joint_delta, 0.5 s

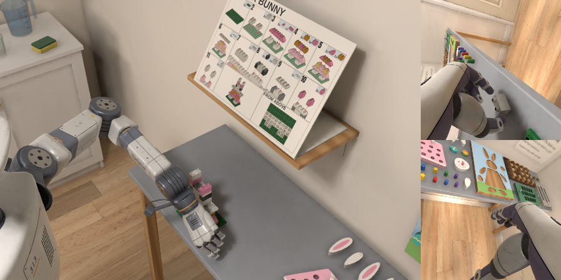R joints 68 62 -42 135 -112 102 -120, 444 -238 1027, 0 0 -100, 100 0 0, 96, tips 15 -12 123, 21 106 124, 4 106 125, -13 107 122, -28 104 102. L joints 54 66 -72 122 59 -38 -31, 507 197 827, 52 9 -85, -18 98 0, 25, tips 15 -19 124, 15 -74 126, 6 -44 74, -10 -40 66, -21 -39 59. Torso joints 623. Base. Camera 449 -612 1944, 4 75 -66, 100 -6 0

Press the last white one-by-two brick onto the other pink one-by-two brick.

R500499500499499500500500 L492497497493492509499476t500483497i501520496m500500498r500499498l500499498 B500500500
